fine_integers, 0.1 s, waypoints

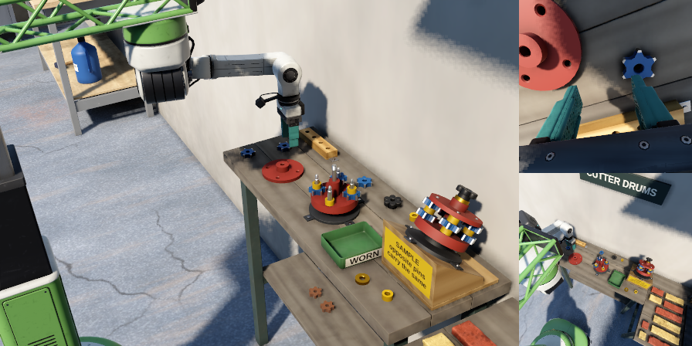R 767 223 63, -1 -1 -100, 16 99 -1, 60. Base. Camera -23 -1310 990, 34 78 -52, 90 -44 -7
76689,22285,6329,-2509,-31237,91,6027,0,0,0

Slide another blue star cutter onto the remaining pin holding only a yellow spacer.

76740,26757,4121,-4142,-31062,67,6027,44,26,-1
